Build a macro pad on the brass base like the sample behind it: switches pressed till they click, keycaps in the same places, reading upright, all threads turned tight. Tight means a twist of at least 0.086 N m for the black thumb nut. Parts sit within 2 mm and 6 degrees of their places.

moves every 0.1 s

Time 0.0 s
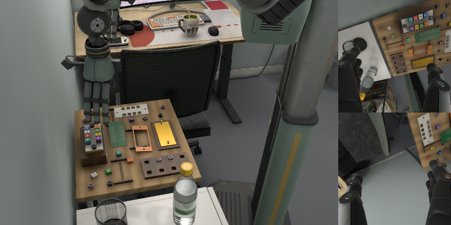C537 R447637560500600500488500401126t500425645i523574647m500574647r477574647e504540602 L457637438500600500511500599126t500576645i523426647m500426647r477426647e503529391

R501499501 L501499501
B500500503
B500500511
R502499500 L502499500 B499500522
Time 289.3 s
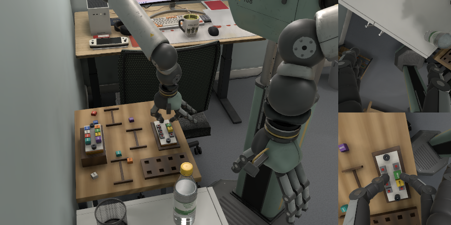C537 R499689488498597525600501505019t500481645i523600632m500518647r477600631e456579512 L551637364500600501434500575126t500576645i523426647m500426647r477426647e616528366

R473500516493532500500
R469503517491543502500r500503497e492494566
R462506521491547503500e498493569
R458506523492547505500
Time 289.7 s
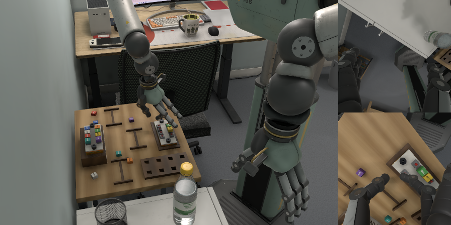C537 R485691495507599512586500449019t500481645i523599632m500518647r477601631e453576539 L551637364500600501434500575126t500576645i523426647m500426647r477426647e616528366

R458506523493546507500
R462506521494542507500
R470505517496533506500
R480502510498521504500
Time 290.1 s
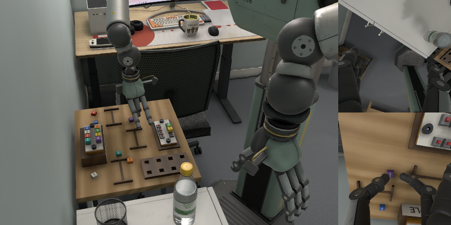C537 R468693503502600501540500408019t500481645i523599632m500518647r477601631e457576561 L551637364500600501434500575126t500576645i523426647m500426647r477426647e616528366

R492500505499509502500
R499499500
hold
hold
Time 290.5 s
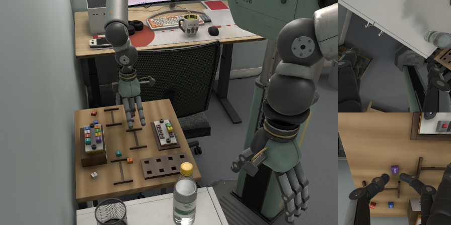C537 R466694504500600500533500405019t500481645i523599632m500518647r477601631e457576563 L551637364500600501434500575126t500576645i523426647m500426647r477426647e616528366

R501499501500500500500
R501501501t500499500m500502500
R501507500t500497500m500503500
R501514499m500503500
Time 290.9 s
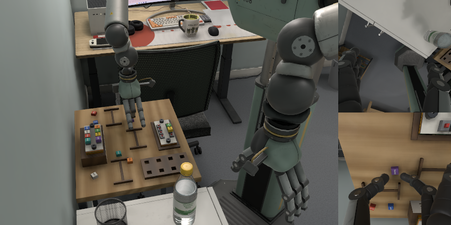C537 R466696504500600500532500405023t500479645i523599632m500519647r477601631e457577562 L551637364500600501434500575126t500576645i523426647m500426647r477426647e616528366

R501516500
R501514500
R500509501
R501505500
